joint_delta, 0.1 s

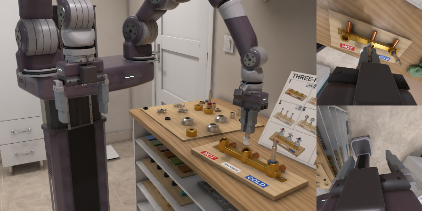R joints 3 9 19 122 0 30 -3, 359 -207 260, 0 0 -100, 0 -100 0, 94. L joints 14 42 25 83 -1 31 77, 480 291 128, -1 0 -100, 100 0 -1, 13. Torso joints 846. Base. Camera 1023 -536 491, -73 62 -29, 65 76 -1

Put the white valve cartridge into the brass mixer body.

R500500500500501500499500 L489513493484505508509487
